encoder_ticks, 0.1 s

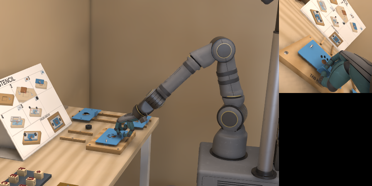R joints 14 6 24 130 -84 18 99, 484 32 881, 12 -3 -99, 97 -22 12, 0, tips 14 31 90, 16 43 92, 5 38 53. Torso joints 478. Base. Camera 179 1667 1549, 14 -95 -28, -99 -16 4
2211,2122,2323,3529,1089,2252,3172,0,14,31,90,16,43,92,5,38,53,478,0,0,2048

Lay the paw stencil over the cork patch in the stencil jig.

2207,2136,2320,3531,1055,2252,3207,0,18,49,78,21,25,77,5,38,52,478,0,0,2048
